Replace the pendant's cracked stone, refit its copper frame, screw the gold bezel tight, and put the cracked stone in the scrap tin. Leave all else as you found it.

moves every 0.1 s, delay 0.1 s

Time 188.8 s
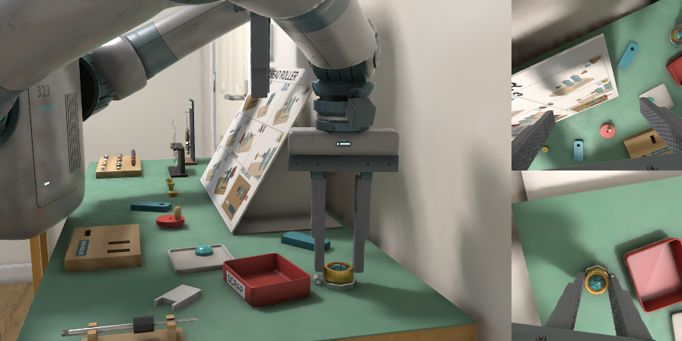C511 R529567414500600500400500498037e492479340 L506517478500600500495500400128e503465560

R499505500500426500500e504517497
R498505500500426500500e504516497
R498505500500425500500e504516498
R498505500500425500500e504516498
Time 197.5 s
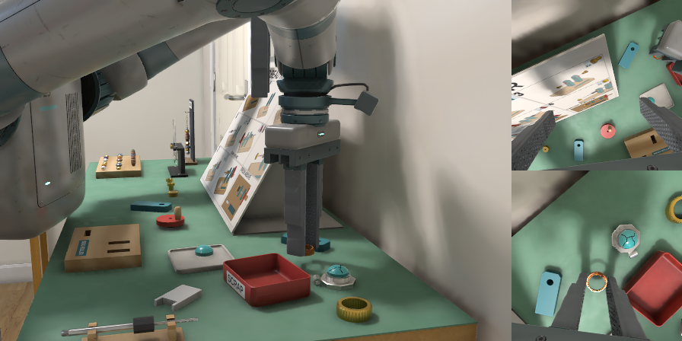C511 R519568431500600499444499417029e500481351 L506517478500600500495500400128e503465560

R498506501500500500510
hold
R499501500
hold
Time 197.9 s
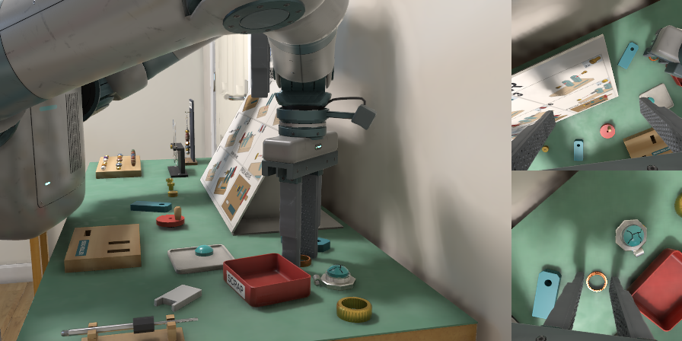C511 R519572432500600500444500417039e501483352 L506517478500600500495500400128e503465560

hold
hold
R499489500
R500480498
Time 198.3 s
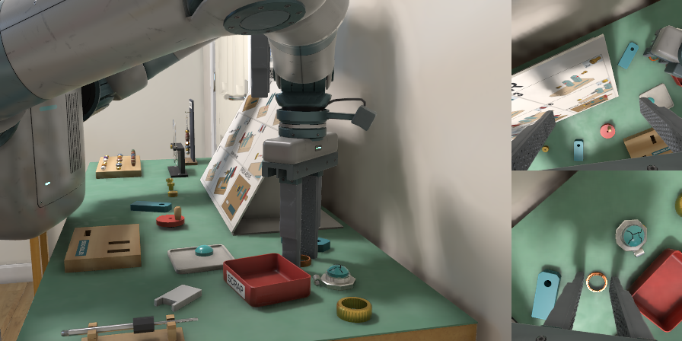C511 R519572432500600500444500417039e501484352 L506517478500600500495500400128e503465560

R506475488
R513478476500500500489e486493480
R520485464e483499472
R523492457e483504471
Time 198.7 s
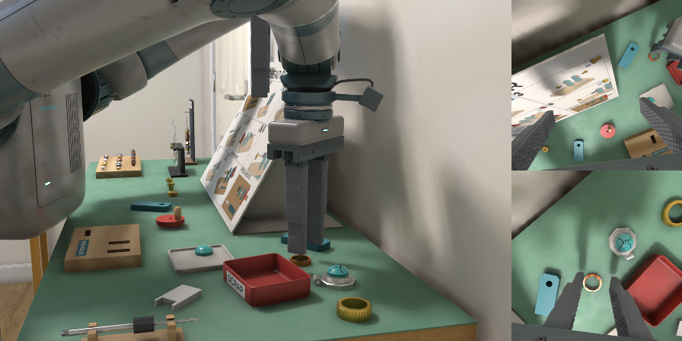C511 R521565428500600500445500417028e499481349 L506517478500600500495500400128e503465560

R522498460e485508472
R518501467e488507478
R512502479e494508487
R506501489e497503494
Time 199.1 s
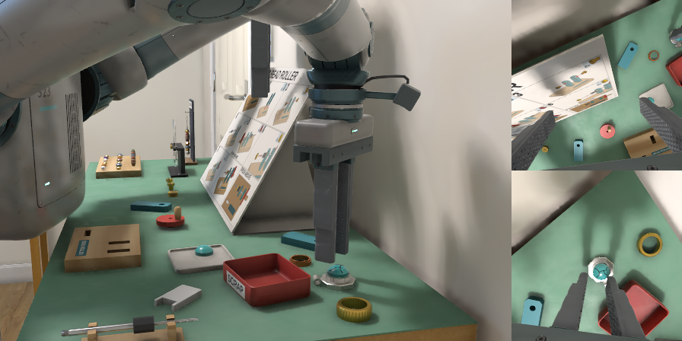C511 R528564415500600500444500417028e493482340 L506517477500600500495500400128e503465560

Re500502498
hold
hold
hold
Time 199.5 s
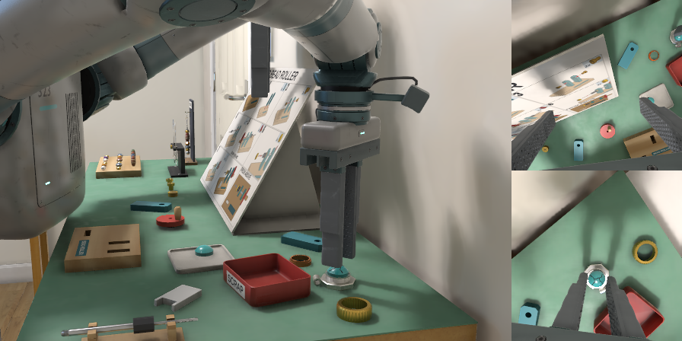C511 R529565413500600500444500417028e492483338 L506517478500600500495500400128e503465560

R499504501
R499508501
R499511501
R499509500
R499507500
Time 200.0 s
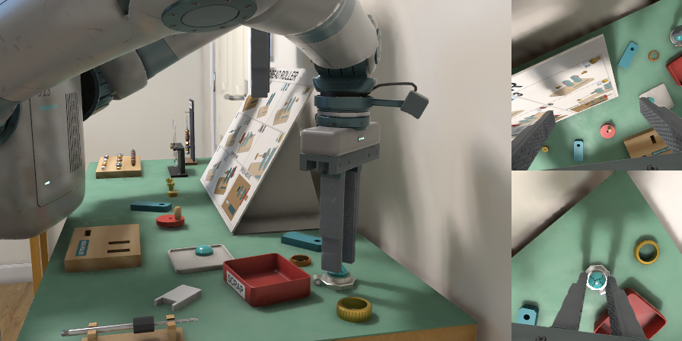C511 R529567414500600500444500417028e493484338 L506517478500600500495500400128e503465560

R499504500
hold
hold
R499500500500500500492
